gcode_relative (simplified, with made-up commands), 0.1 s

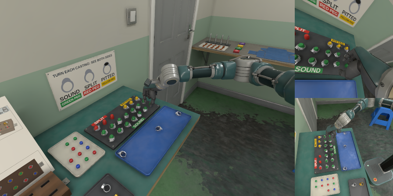R 612 -340 64, 6 9 -99, 87 -49 1, 18, tips 15 24 124, 15 70 126, 7 44 74, -9 41 65, -21 39 59. Base. Camera 322 292 550, 35 -76 -55, -90 -43 1

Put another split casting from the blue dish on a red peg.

G91 G1 X-16.6 Y16.0 Z-0.4 A-1.0 B0.4 C-0.5 S18.1
M100 (ring) 0.1 -0.2 1.4
